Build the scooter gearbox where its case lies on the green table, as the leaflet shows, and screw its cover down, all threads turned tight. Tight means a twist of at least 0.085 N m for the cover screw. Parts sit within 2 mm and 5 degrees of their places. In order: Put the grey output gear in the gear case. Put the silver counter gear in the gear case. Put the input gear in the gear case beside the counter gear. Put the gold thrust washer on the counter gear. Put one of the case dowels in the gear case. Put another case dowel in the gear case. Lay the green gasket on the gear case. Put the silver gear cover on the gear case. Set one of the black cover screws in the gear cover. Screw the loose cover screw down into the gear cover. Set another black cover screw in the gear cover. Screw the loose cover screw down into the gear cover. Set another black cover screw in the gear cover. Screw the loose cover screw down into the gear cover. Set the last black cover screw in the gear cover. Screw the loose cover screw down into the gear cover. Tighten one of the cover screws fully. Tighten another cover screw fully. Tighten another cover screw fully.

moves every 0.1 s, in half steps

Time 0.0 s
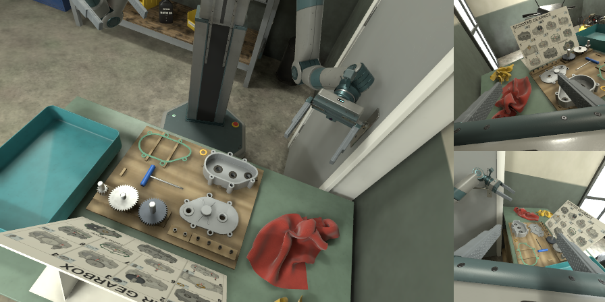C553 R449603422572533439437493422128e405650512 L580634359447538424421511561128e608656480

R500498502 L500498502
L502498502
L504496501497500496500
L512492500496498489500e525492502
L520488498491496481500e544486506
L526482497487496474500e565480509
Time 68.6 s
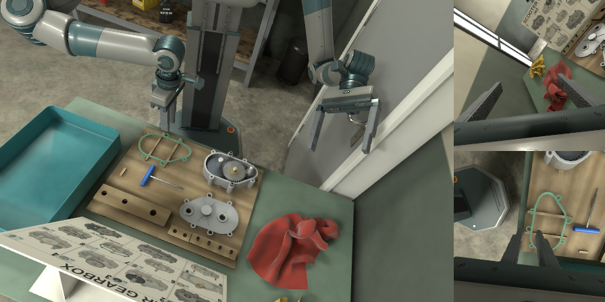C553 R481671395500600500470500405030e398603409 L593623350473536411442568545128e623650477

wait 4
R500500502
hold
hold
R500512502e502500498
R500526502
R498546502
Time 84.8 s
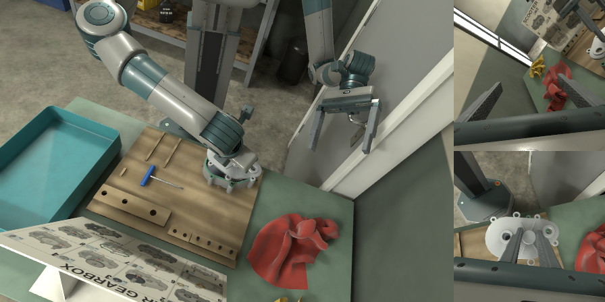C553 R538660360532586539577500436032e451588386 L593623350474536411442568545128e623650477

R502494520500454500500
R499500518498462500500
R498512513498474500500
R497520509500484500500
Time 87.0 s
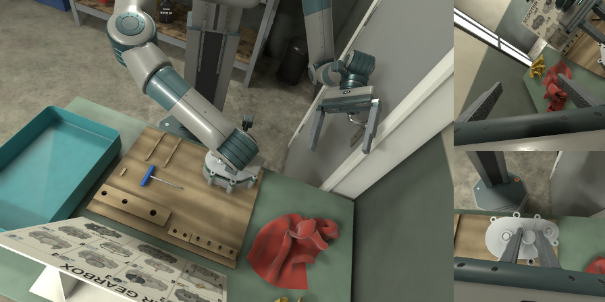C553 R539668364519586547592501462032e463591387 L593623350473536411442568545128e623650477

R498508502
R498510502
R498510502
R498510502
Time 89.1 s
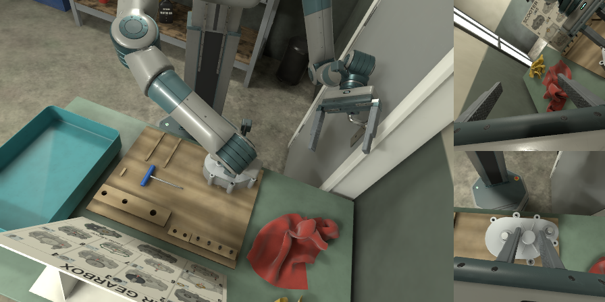C553 R539672364519586547592501462040e464593388 L593623350473536411442568545128e623650477

R494454489500516500500
R489452474500534500500
R479462443500564498500
R469476416499592496500
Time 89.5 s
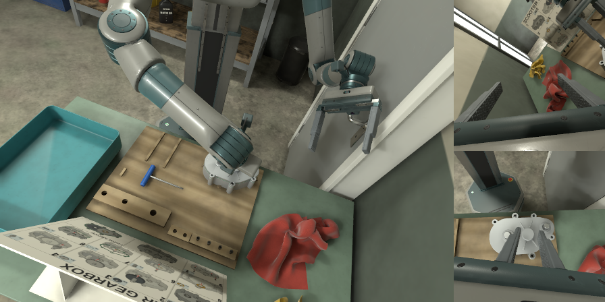C553 R538665360526586544586501448040e458590386 L593623351473536411442568545128e623650477

R461490395499614496500
R457496386499624494500
R454496380499626494500
R452496379499626494500
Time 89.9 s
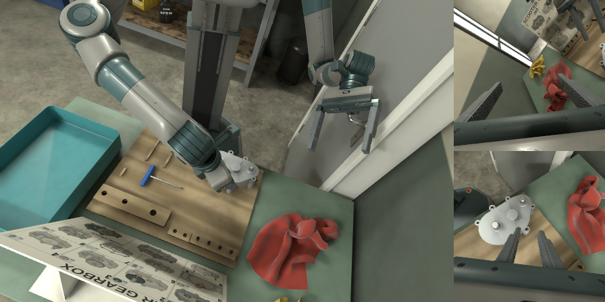C553 R532664343548586519538499407040e438591388 L593623350473536411442568545128e623650477

R450496383499624494500
R449496387499620494500
R450496391499616494500e459500511
R448496394499612494500e482528515
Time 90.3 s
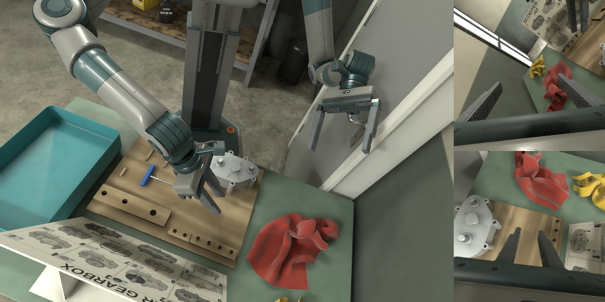C553 R524664324551585485473499404040e427590390 L593623351473536411442568545128e623650477

R449504399499606494500e506558521
R452520415499592496500e522568520
R462536434497572496500
R474550458498548498500
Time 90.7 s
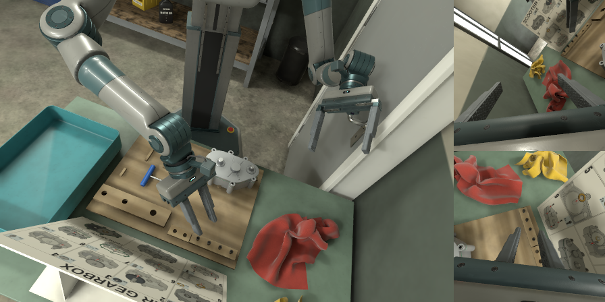C553 R517666309538584461428501430040e428598393 L593623351473536411442568545128e623650477

R486552478
R493544493498512500500
R498528500
R498514502
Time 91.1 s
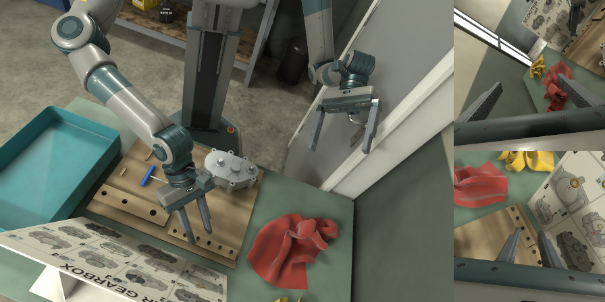C553 R515673306534583457421501439040e431603394 L593623350473536411442568545128e623650477

hold
hold
hold
R498516502500500500481
R498534502
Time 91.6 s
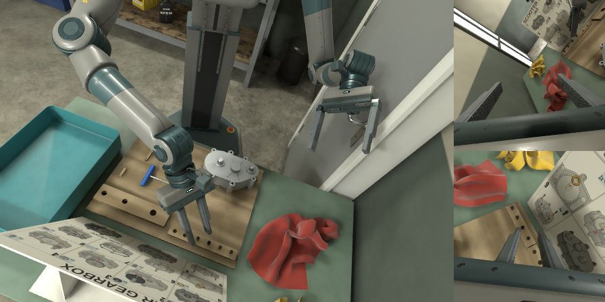C553 R515675306534583456421500439034e431604394 L593623350473536411442568545128e623650477

R498540502
R498530502
R498516502
hold
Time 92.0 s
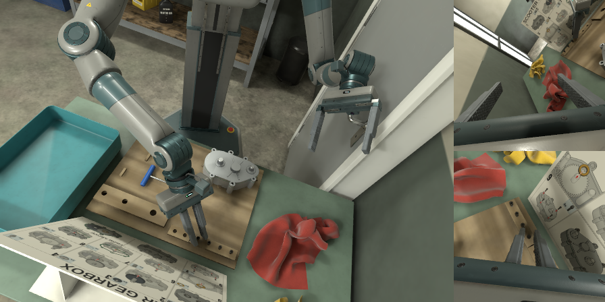C553 R515681306534583456421500439021e433606395 L593623350473536411442568545128e623650477

hold
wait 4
R501496504
hold
hold
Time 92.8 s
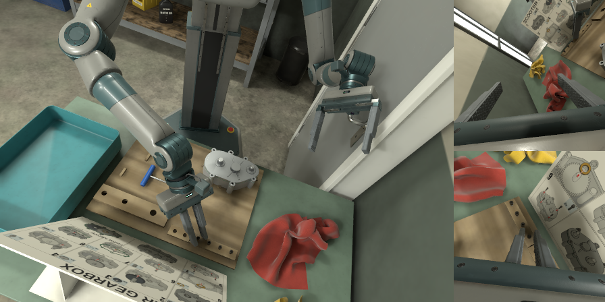C553 R515681306534583456421500439021e433607395 L593623350473536411442568545128e623650477

hold
R498498502500500500479
hold
hold
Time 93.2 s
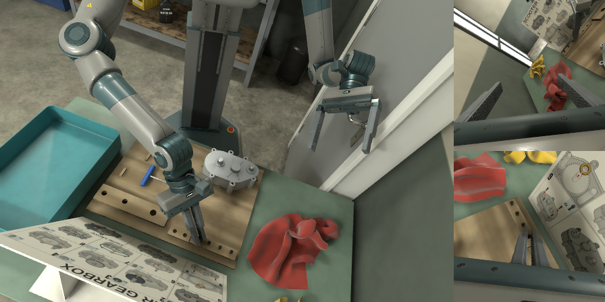C553 R515681306534583456421500439008e433607395 L593623350473536411442568545128e623650477

hold
R498496502
R498492502
R498488502
R498480502
R498472502
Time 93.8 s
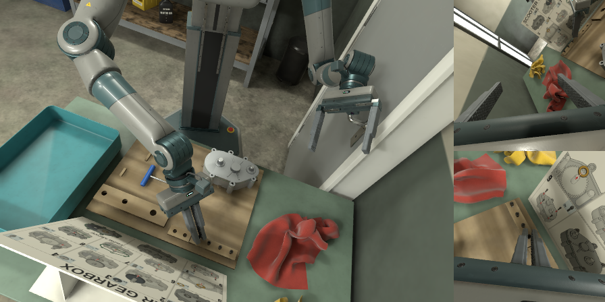C553 R515679306534583456421500439008e433606395 L593623350473536411442568545128e623650477

R498454502
R499438504
R500420510
R503412526500498500500
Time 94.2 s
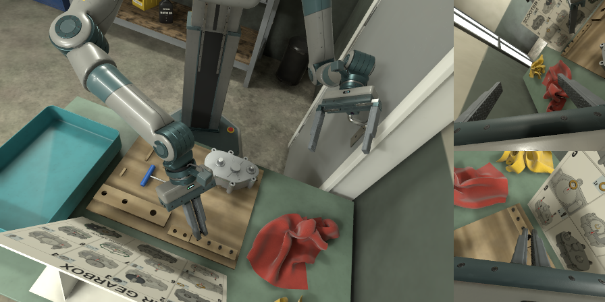C553 R515671307534583456421500439008e430603394 L593623350473536411442568545128e623650477

R508424557500496500500
R512446591500492500500
R516470621500490500500
R517486639502488500500
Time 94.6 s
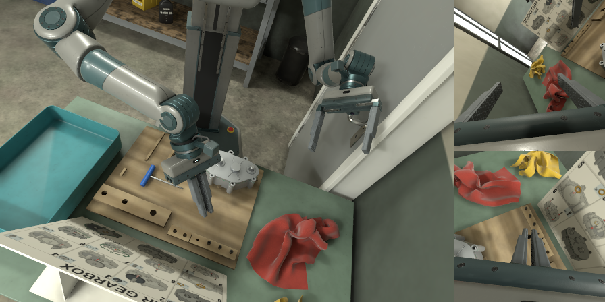C553 R517661321535583457423500436008e423600395 L593623351473536411442568545128e623650477

R519494649502486500500e452516527
R519500651502486500500e458518526
R517502641502486500500
R517508625502488500500
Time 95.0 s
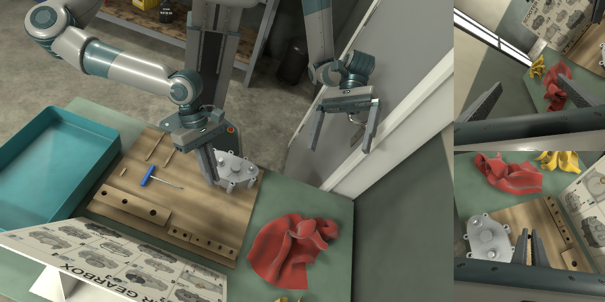C553 R520661343538583459428500431008e415603399 L593623351473536411442568545128e623650477

R510520592
R507532560
R503534530
R500526512500498500500
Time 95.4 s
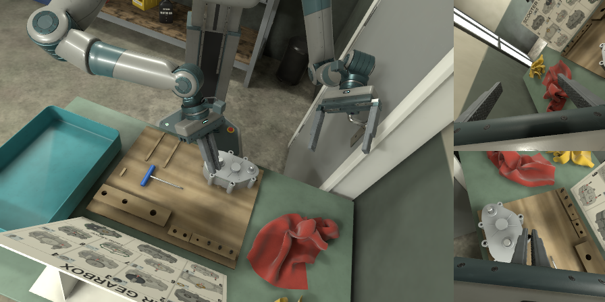C553 R521665353539583461429500429008e413607403 L593623350473536411442568545128e623650477

hold
hold
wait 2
R500500502
hold
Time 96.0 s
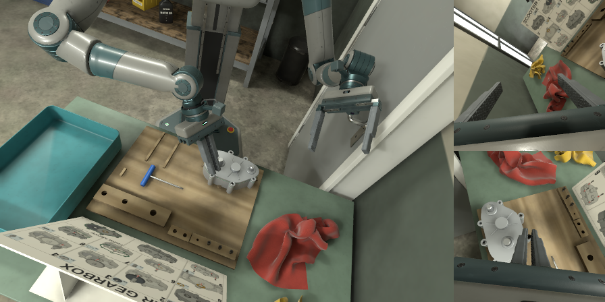C553 R521667353539583461430500429008e413608403 L593623350473536411442568545128e623650477

R500502502
R500506502
R500508502
R500510502
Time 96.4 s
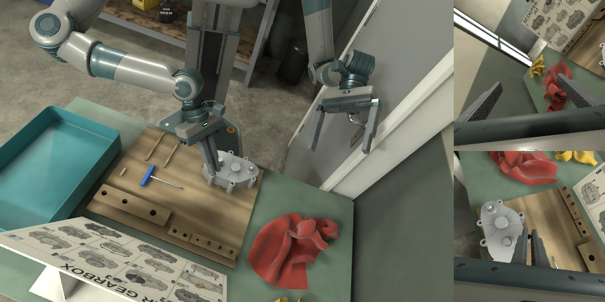C553 R522668353539583461430500429008e414609403 L593623350473536411442568545128e623650477

R500510502
R498510502
R498510502
R498510502
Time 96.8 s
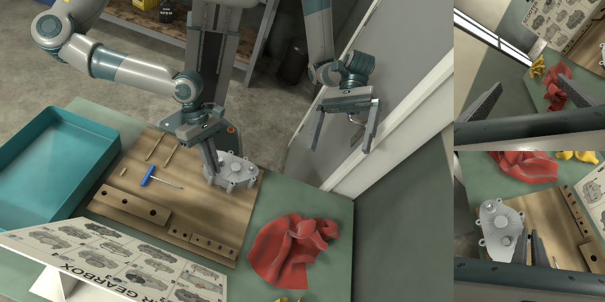C553 R522670353539583461430500429008e414610404 L593623350473536411442568545128e623650477

R498512502
R498512502
R498510502
R498506502
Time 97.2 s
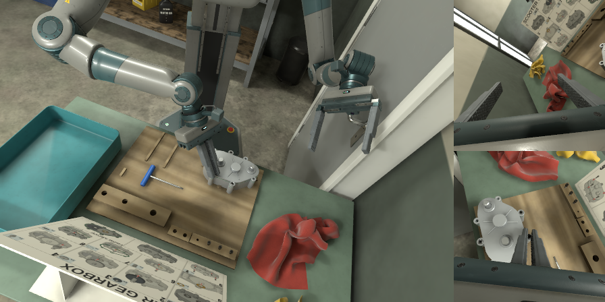C553 R521672353540583461430500429008e414611404 L593623350473536411442568545128e623650477

hold
R500500502
hold
hold
R500500502500500500510
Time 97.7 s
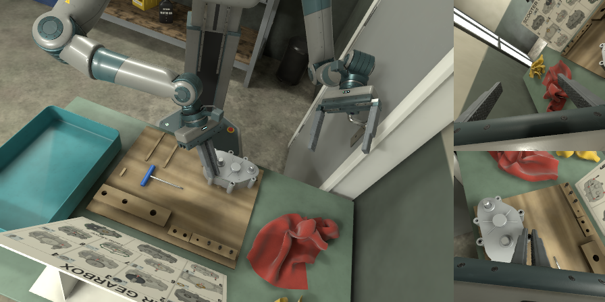C553 R521672353540583461430500429008e414611405 L593623351473536411442568545128e623650477

R500500502500500500508
hold
hold
R498498500508490513500e523486482
R494498503527470536500e562454448
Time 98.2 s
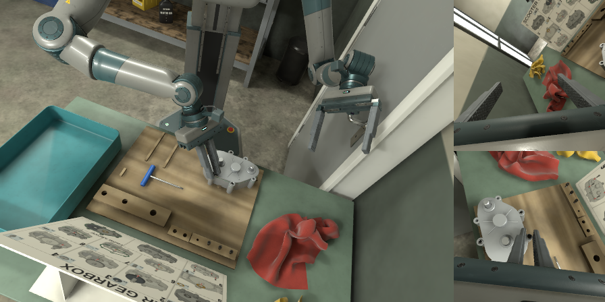C553 R522672353539583462430500429016e414611404 L593623350473536411442568545128e623650477

R493496507541446560500
R494496509546424573500
R494494511538406572500
R496492509523388557500
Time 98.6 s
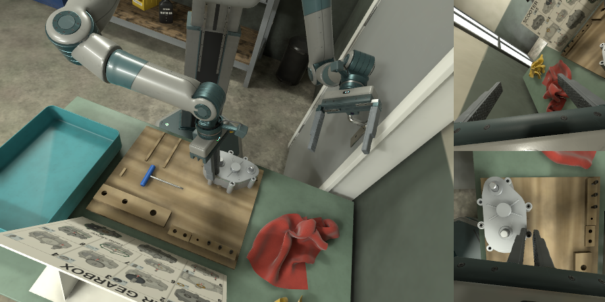C553 R521673353519597488453498412016e432598391 L593623350474536411442568545128e623650477

R495492507509374537500
R495494505502366520500
R494496503499364508500
R496498501500364502500
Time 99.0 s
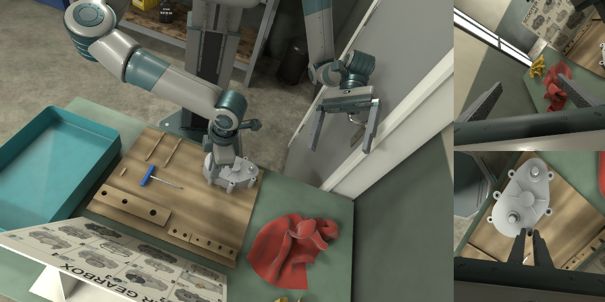C553 R520672354501600500520500402016e443590387 L593623351473536411442568545128e623650477

R498498500500364500500
R498498502500362500500
R498496502500360500500
R498498502500360500500
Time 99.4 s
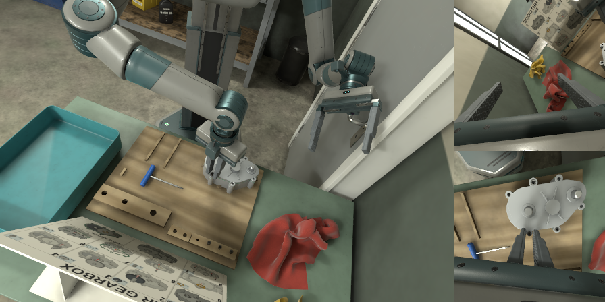C553 R520672354500600500587500450016e443586386 L593623350473536411442568545128e623650477

R498498502500374500500
R498498500500412500500
hold
hold
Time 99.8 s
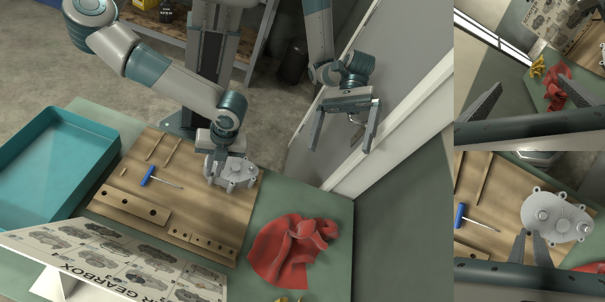C553 R520672354500600500600500502016e444584385 L593623351473536411442568545128e623650477

hold
hold
R498498502500546500484
R498498502500592500500
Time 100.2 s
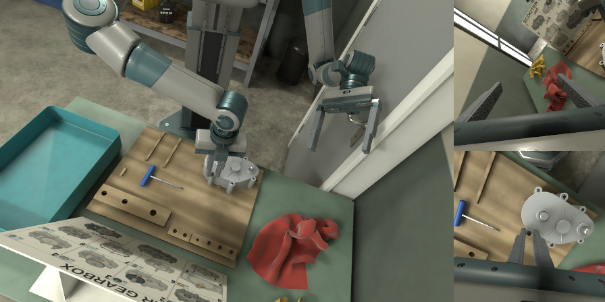C553 R520672354500600500600500502014e444584385 L593623350473536411442568545128e623650477

R498498502500632500500
R499498504500648500500
R499498504500654500500e498532511
R499498504498656500500
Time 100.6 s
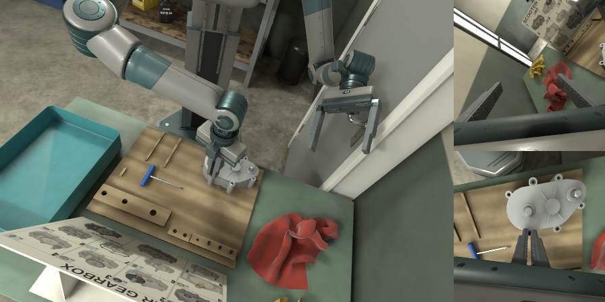C553 R520672354500600500574500433008e443587386 L593623350473536411442568545128e623650477

R499498504500658500500
R499498504500660498500
R499498504500660498500
R498498502500660498500
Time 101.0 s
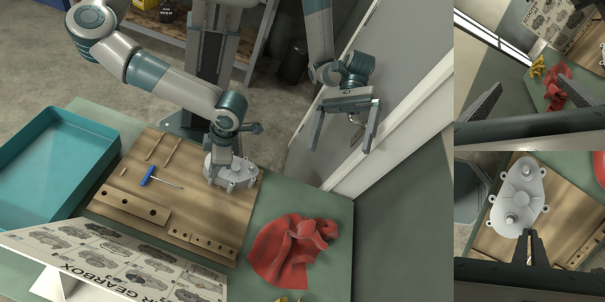C553 R520672354500600500497500400008e443592388 L593623350473536411442568545128e623650477

R498500502500660500500
R498500502500660500500
R498500502500660500500
R498498502500660500500
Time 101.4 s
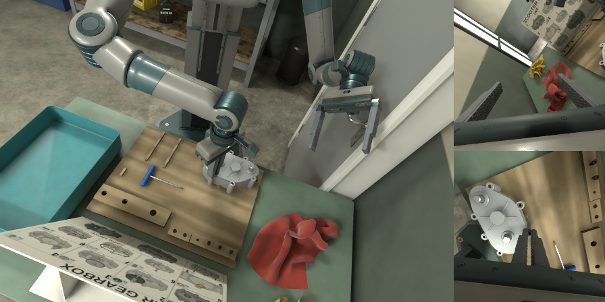C553 R520672354500600500421500439008e443597389 L593623351473536411442568545128e623650477

R498498502500660500500
R498498502500660500500
R498500502500660500500
R498500502500660500500
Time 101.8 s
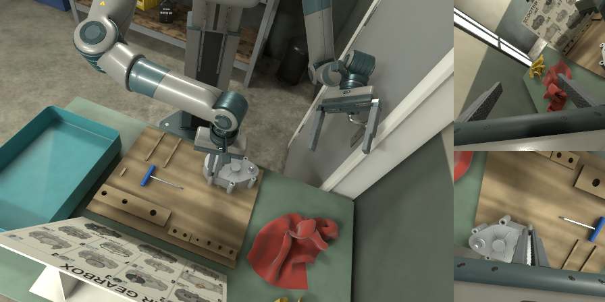C553 R520672354500600500402500522008e444603392 L593623350473536411442568545128e623650477

R498500502500660500500
R498498502500660500500
R498498502500660500500e521548525
R498500502500658500500
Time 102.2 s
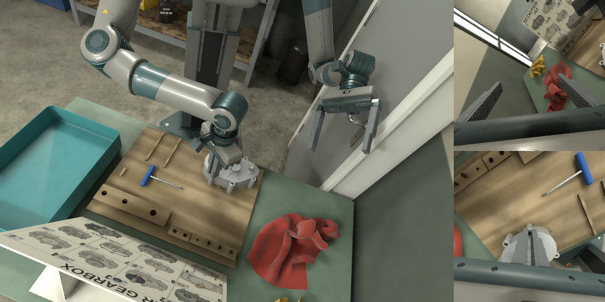C553 R520672354500600500454500589008e445609395 L593623350473536411442568545128e623650477

R498500502500622500500
hold
R499498504500530500500
hold
